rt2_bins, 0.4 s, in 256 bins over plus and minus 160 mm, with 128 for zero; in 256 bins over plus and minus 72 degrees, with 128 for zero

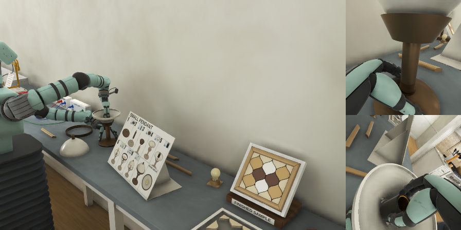R 538 -178 175, 0 0 -100, -55 -83 0, 41, tips 13 13 105, 17 66 105, 4 66 105. L 535 -173 29, -32 -70 -64, -87 49 -10, 81, tips 14 10 103, 18 -89 104, 6 -88 105. Base. Camera -429 -1727 845, 65 67 -35, 72 -70 0

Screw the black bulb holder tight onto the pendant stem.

0 129 128 128 128 128 128 126 128 128 128 128 128 128 128 128 128 128 128 126 128 128 128 0 129 128 128 128 128 128 128 126 128 128 128 128
